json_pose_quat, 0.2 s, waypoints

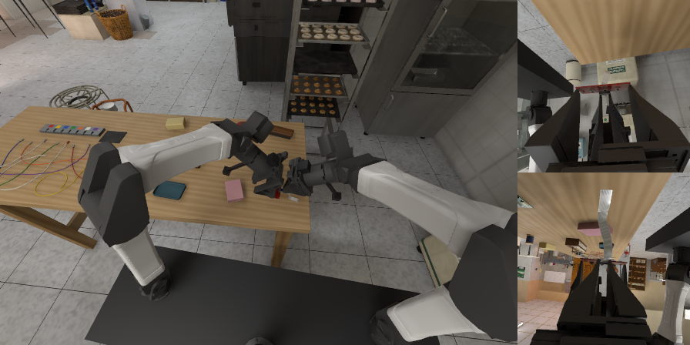R 366 -19 123, 6 82 -57, -100 6 -2, 11. L 368 24 124, -1 -68 -73, 100 -4 1, 64. Camera 27 12 648, 59 10 -80, 16 -99 0
{"right": {"position": [0.366, -0.019, 0.123], "rotation": [0.342, -0.612, 0.643, 0.310], "gripper": 0.011}, "left": {"position": [0.368, 0.024, 0.124], "rotation": [0.260, 0.671, 0.644, -0.259], "gripper": 0.064}}

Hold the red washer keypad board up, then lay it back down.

{"right": {"rotation": [0.343, -0.612, 0.642, 0.310], "gripper": 0.008}, "left": {"position": [0.367, 0.024, 0.124], "gripper": 0.061}}
